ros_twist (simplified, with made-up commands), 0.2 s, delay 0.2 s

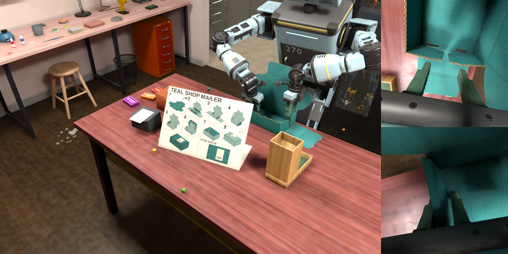R 404 -102 30, -35 4 -93, 11 99 0, 22. L 451 120 117, 1 1 -100, -99 16 -1, 48. Base. Camera 1798 626 1006, -62 -54 -58, -64 77 -3

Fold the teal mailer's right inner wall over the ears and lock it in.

right_twist: {linear: {x: 0.007, y: -0.007, z: 0.004}, angular: {x: -0.03, y: -0.28, z: -0.01}}
right_gripper: {position: 0.000}
left_twist: {linear: {x: -0.005, y: 0.071, z: 0.002}, angular: {x: 0.03, y: 0.05, z: -1.25}}
left_gripper: {position: 0.014}
cmd_vel: {linear: {x: 0.000, y: 0.000}, angular: {z: 0.00}}
